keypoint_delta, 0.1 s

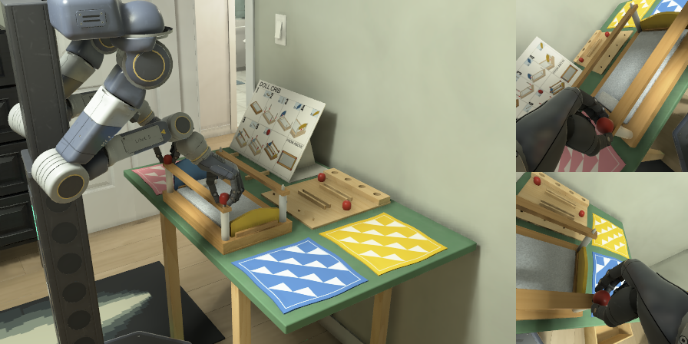R -90 624 1277, 0 100 0, 99 0 13, 18, tips 15 29 124, 21 61 125, 4 63 125, -13 57 121, -28 59 110. L -286 632 1578, 0 100 0, -99 0 -14, 19, tips 14 -28 124, 21 -64 126, 4 -60 125, -13 -56 122, -28 -58 110. Base. Camera 783, 0 40 92, 100 0 0

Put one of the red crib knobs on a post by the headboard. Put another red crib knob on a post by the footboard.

R500508500513499500484499496t502521493i499489496m501493498r500500500l500500500 L500500500515500503485501499t500491498i499508498m500502499l500500500 B500500500
